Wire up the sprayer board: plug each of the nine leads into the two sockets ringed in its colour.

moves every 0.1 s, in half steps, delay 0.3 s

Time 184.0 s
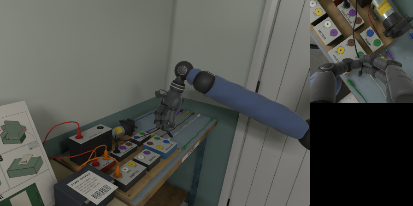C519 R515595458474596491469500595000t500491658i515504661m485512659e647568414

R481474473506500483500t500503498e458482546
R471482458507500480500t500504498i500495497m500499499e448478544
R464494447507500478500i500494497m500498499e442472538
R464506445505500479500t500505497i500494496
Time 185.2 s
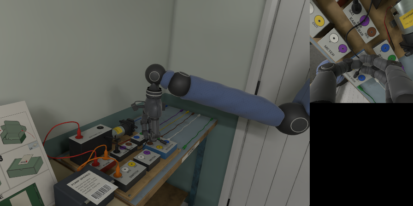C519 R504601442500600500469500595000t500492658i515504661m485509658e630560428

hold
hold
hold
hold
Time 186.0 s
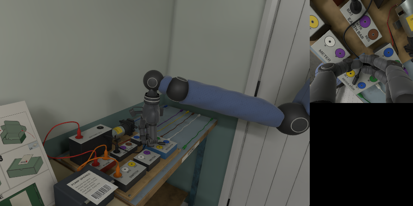C519 R502605442500600500469500595000t500492658i515505661m485510659e630560428

Rt500489500i500513499m500508501
Rt500487501i500516500m500509501
hold
hold
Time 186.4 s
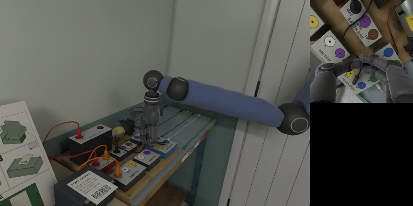C519 R502605442500600500469500595000t500492658i515504661m485511659e630560428

hold
hold
hold
hold
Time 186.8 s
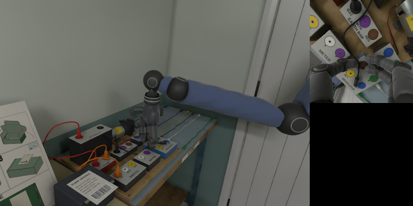C519 R502605442500600500469500595018t500479659i515519660m485520660e630560428

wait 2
R502488499
R502474499
R510470498502506499500
R526480501502518499500
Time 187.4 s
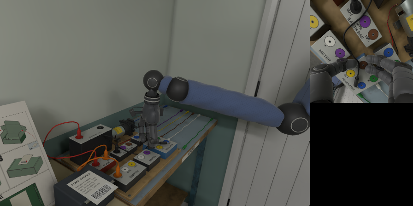C519 R502605442500600500469500595020t500478659i515520660m485521660e630560428

R537488503500526500500
R540488504500528500500
R539490502500530500500
R539490502499530498500
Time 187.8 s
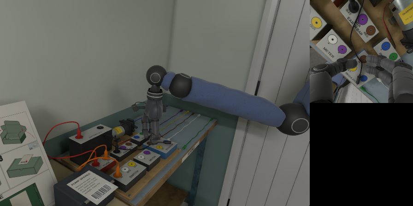C519 R506600442500600501478499598020t500478659i515520660m485521660e632561429

R530492501499522498500
R513494499500510500500
hold
hold
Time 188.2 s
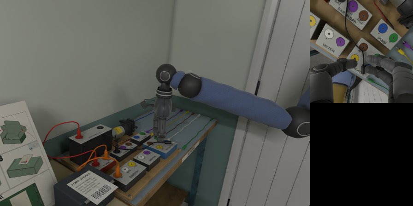C519 R514598443500600500500500600020t500478659i515520660m485521660e639564431

R519498504500494500500
R533500508500488500500
R531512509500488500500
R521522505500490500500
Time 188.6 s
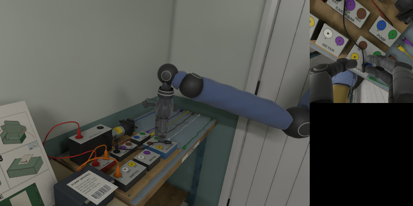C519 R515598443499600500502500600020t500478659i515520660m485521660e640564432

R511528500
R504524499
R499516498502500499500
R501510497
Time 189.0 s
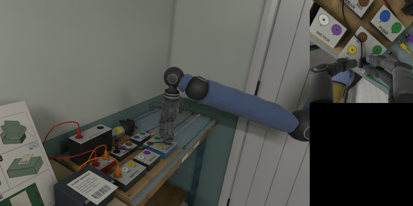C519 R521602445499600500494500600020t500478659i515520660m485521660e646567431

hold
hold
hold
Rt500506500i500495500m500495500
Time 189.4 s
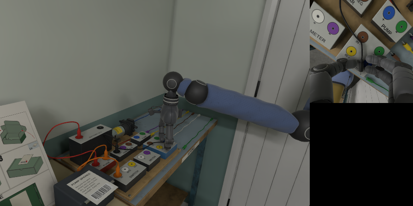C519 R521606445500600500494500600019t500479658i515520660m485521660e647567431

hold
hold
Rt500503500i500495500m500496500
Rm500496501
Rt500502501i500496501m500496501
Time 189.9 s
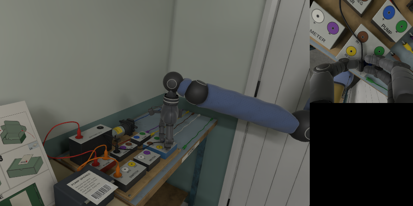C519 R521606445500600500494500600010t500484658i515516660m485517660e647567431

Rt500498500i500496500m500501500
R501502497t500498500i500495500
Ri500495500
Ri500495500
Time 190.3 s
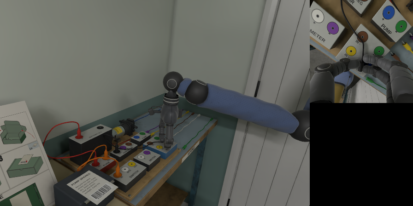C519 R521605445500600500494500600006t500485659i515513660m485514660e647567431

Ri500495500
Rt500502500i500499500m500499500
Rt500505498i500498498m500497499
Rt500508497i500496497m500494498
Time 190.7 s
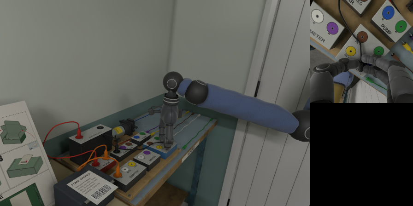C519 R521606445500600500494500600006t500483658i515509660m485515660e647567431

Ri500495497
hold
Rt500506497
hold
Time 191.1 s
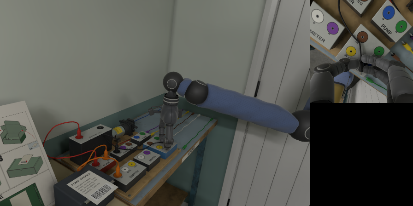C519 R521606445500600500494500600004t500485658i515509659m485515659e647567431

hold
R503492497
R503484497
R501474497499500503500
R501460497500500506500
R499436496502500510500
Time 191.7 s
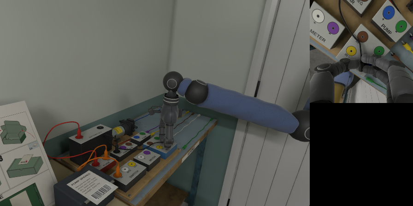C519 R521605445500600500494500600004t500485658i515509660m485514660e647567431

R496416495501500514500e496500495
R490404491500500517500e492498490
R484400487501500519500e485494495
R476402483503500518500e478492498
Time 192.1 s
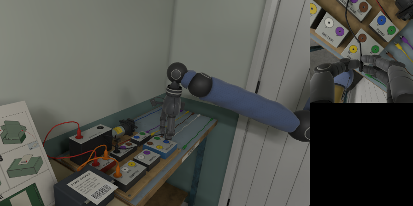C519 R520594445494600501494499600004t500485658i515509660m485514660e647567431

R472406479503502518500e471490498
R466408474501504519500e466486500
R459410473501504519500
R454414471501504519500
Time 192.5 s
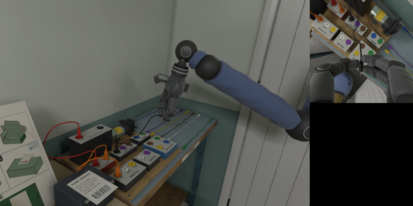C519 R515573442479598502494497600004t500485658i515509660m485514660e645567430

R448420467501506519500
R441424463500506517500
R435430461500508517500
R430438459501508519500
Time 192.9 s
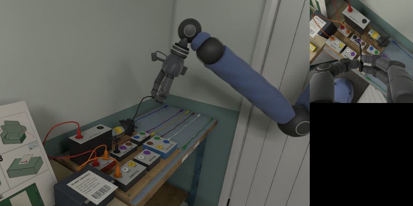C519 R505554436466594504498495600004t500485658i515509660m485514660e637563432

R426446458501508519500
R419452457499508520500
R415462458501508519500
R410476462501508519500
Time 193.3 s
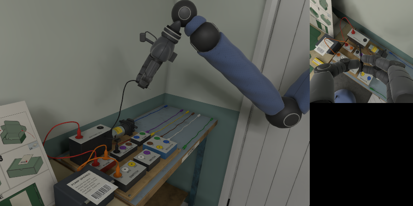C519 R489540428454589507505495600004t500485658i515509660m485514660e626557435

R404490469502508521500
R404510475501506519500
R407528487501504519500
R419550506502504521500
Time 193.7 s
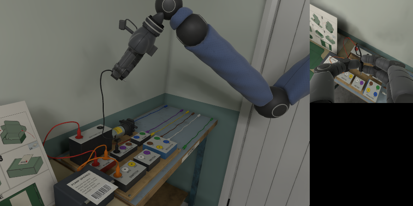C519 R469533420444582511512495599004t500485658i515509660m485514660e614549438

R436570523502502521500e512510491
R459584538501500519500e530526495
R480590548501498519500e546536497
R500592554501498519500e561544502
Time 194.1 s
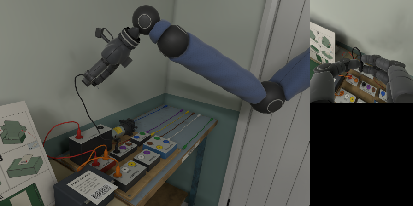C519 R449541420434574515517495598004t500485658i515509660m485514660e608544436

R515590554501496519500e567546506
R523582549501494519500e570544509
R527570541501494519500e568538510
R524560527501494519500e559532507
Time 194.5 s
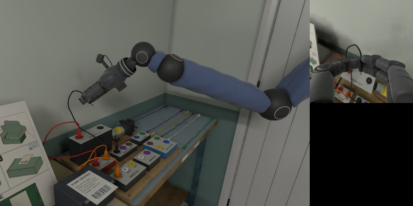C519 R444560431425565514517497599004t500485658i515509660m485514660e616550437

R519548516500492517500e547526505
R512532508499494513500e530516505
R505520502499496509500
hold
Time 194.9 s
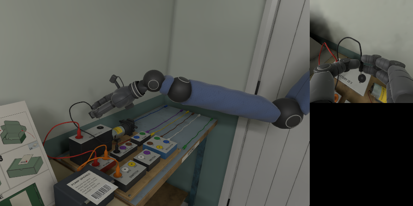C519 R449575439417554511512499599004t500485658i515509660m485514660e630559439

hold
R504496499
hold
hold
